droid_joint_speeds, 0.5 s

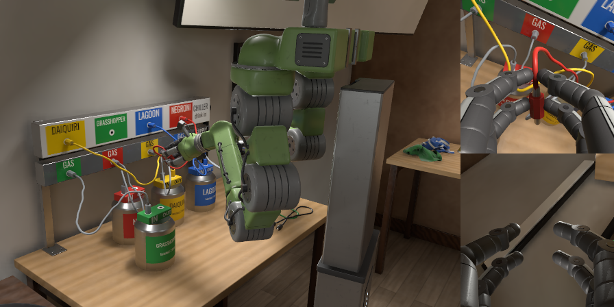R joints 42 0 79 69 15 -113 -90, 427 -644 535, 30 -79 -53, 43 61 -66, 35, tips 18 -25 147, 18 25 147, -18 25 146, -18 -25 147. L joints -50 -30 59 96 122 81 -60, 498 -86 359, 88 -21 -42, -7 -94 33, 3, tips 18 7 147, 18 -12 148, -18 -14 146, -18 14 146. Torso joints 790. Base. Camera -244 1055 767, 40 -87 -28, -90 -43 4

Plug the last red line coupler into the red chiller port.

[0.00, 0.00, 0.00, 0.00, 0.00, 0.00, 0.00, 0.73, 0.000, 0.000, 0.000, 0.000, 0.000, 0.000, 0.000, 0.000, 0.000, 0.000, 0.000, 0.000, 0.01, 0.02, -0.28, -0.15, -0.12, -0.55, -0.01, 1.00, 0.000, 0.000, 0.000, 0.000, 0.000, 0.000, 0.000, 0.000, 0.000, 0.000, 0.000, 0.000, 0.000, 0.000, 0.000, 0.000]
